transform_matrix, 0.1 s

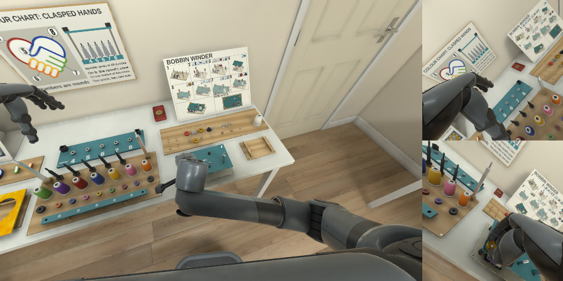R 424 64 67, 0 0 -100, 98 21 0, 13, tips 10 33 122, 25 62 124, 6 64 125, -13 42 57. L 480 400 323, 0 1 -100, -100 -1 0, 96, tips 17 13 122, 29 -106 123, 6 -107 125, -18 -107 121. Base. Head -5 52. Camera 125 -5 645, 61 -5 -79, -9 -100 0
right matrix: -0.215 0.977 0.001 0.424 0.977 0.215 0.003 0.064 0.003 0.001 -1.000 0.067; gripper: 0.013; thumb: 0.010 0.033 0.122; index: 0.025 0.062 0.124; middle: 0.006 0.064 0.125; ring: -0.013 0.042 0.057
left matrix: 0.006 -1.000 -0.001 0.480 -1.000 -0.006 0.006 0.400 -0.006 0.001 -1.000 0.323; gripper: 0.096; thumb: 0.017 0.013 0.122; index: 0.029 -0.106 0.123; middle: 0.006 -0.107 0.125; ring: -0.018 -0.107 0.121
base: 0.000 0.000 0.000
head: -0.086 0.906

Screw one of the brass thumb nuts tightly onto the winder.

right matrix: 0.017 1.000 0.001 0.425 1.000 -0.017 0.003 0.062 0.003 0.001 -1.000 0.068; gripper: 0.000; thumb: 0.027 0.079 0.093; index: 0.023 0.040 0.114; middle: 0.006 0.038 0.110; ring: -0.013 0.041 0.057
left matrix: 0.006 -1.000 -0.001 0.480 -1.000 -0.006 0.007 0.399 -0.007 0.001 -1.000 0.324
base: 0.000 0.000 -0.001
head: -0.088 0.905
